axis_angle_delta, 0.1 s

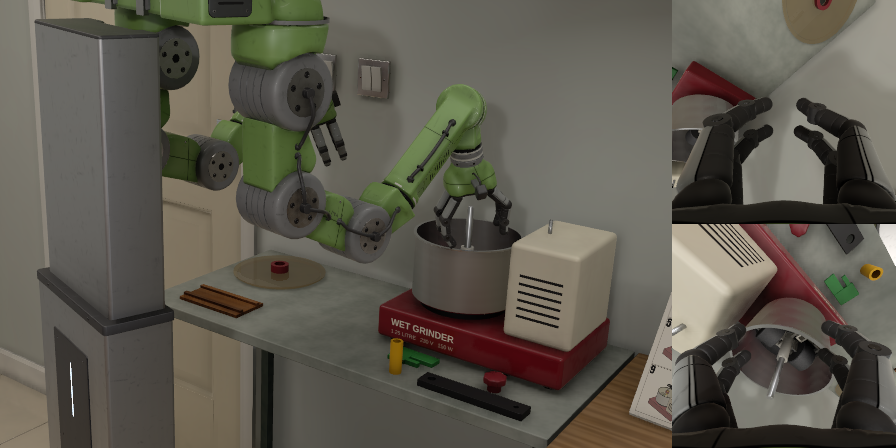R 565 -138 269, 29 6 -96, -86 46 -23, 84, tips 18 -50 146, 18 50 147, -18 50 147, -18 -50 147. L 521 259 343, 41 4 -91, 40 89 22, 26, tips 19 21 147, 18 -21 147, -18 -21 147, -18 21 147. Base. Camera -639 -1288 784, 58 76 -30, 80 -60 3

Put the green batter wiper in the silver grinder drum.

right position: -4.1 -0.2 -2.7; rotation: 0.40 -0.14 -0.91 21.5; gripper: 8.4; index: 0.0 0.0 0.0; middle: 0.0 0.0 0.0; ring: 0.0 0.0 0.0
left position: 1.8 -3.9 -0.3; rotation: -0.40 -0.22 -0.89 2.2; gripper: 2.6; thumb: 0.0 0.0 0.0; index: 0.0 0.0 0.0; middle: 0.0 0.0 0.0; ring: 0.0 0.0 0.0
